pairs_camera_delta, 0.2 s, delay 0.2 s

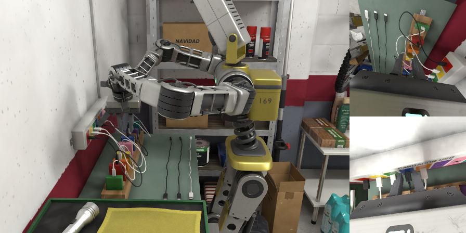R -299 21 1279, -64 72 28, 1 -35 94, 26. L -173 40 1121, 0 86 51, -100 -1 1, 25. Base. Camera 703, 0 -93 -35

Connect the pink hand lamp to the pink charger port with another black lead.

R: position x=+10 y=-10 z=-4 rotation rx=+0.0 ry=-0.1 rz=+0.1 | L: position x=+0 y=+0 z=+0
